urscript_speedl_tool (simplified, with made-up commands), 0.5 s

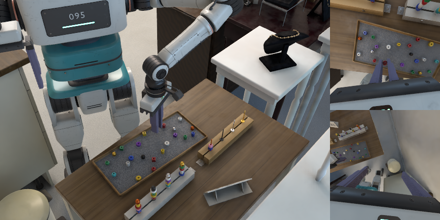R -378 583 643, 0 100 0, -95 0 -30, 128. L -27 918 813, 0 100 0, -47 0 -88, 17. Camera 966, 0 72 70, 100 0 0

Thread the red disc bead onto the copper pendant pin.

right: speedl(in_tool([0.000, 0.000, 0.000, 0.00, 0.00, 0.00]), a=5)
right: rq_move(0)
left: speedl(in_tool([0.214, -0.008, -0.082, 0.00, 0.00, -0.54]), a=5)
left: rq_move(233)
